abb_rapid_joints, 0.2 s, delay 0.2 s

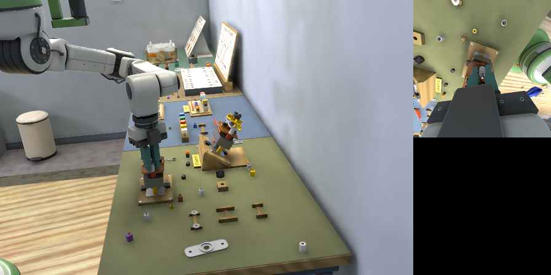R joints -64 73 103 131 -69 -92 -9, 609 -15 113, 0 1 -100, -86 -50 0, 16. Torso joints 434. Base. Camera 688 -992 608, 8 91 -40, 99 -11 -6
MoveAbsJ [-64.0,73.0,102.6,131.3,-69.0,-92.5,-9.0], vmax, fine, tool0;
g_MoveTo 16.3;
Set_torso [433.9];
Set_base [0.0,0.0,0.0];

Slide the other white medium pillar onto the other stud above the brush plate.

MoveAbsJ [-63.8,73.5,101.8,131.6,-69.9,-92.9,-9.2], vmax, fine, tool0;
g_MoveTo 27.1;
Set_base [-0.1,0.0,0.0];
